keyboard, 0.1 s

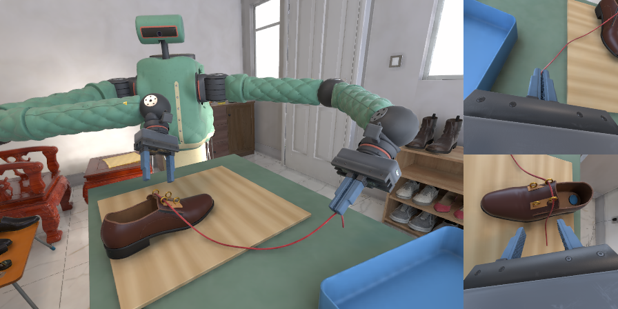R -202 239 550, 12 77 -62, -64 -42 -64, 60. L 198 253 396, -65 65 -39, -51 0 86, 3. Base. Camera 344, -2 32 95, 100 5 0

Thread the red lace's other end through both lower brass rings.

R> d4 s2 L> a5 r3 i1 q3 l2 z3
